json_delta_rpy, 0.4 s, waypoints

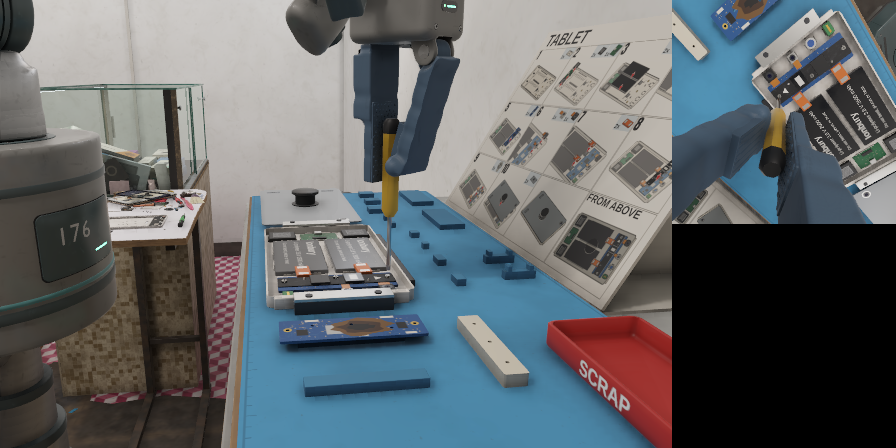R 611 -173 127, 0 0 -100, -83 56 0, 12. Base. Camera 675 -641 203, -21 94 -26, 98 22 0

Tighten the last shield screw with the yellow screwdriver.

{"arm": {"position": {"x": -1.5, "y": -4.3, "z": -7.0}, "rotation": {"roll": -0.3, "pitch": 0.4, "yaw": 37.8}, "grip": 0.04}, "base": {"forward": -0.1, "left": 0.0, "turn_left": 0.0}}
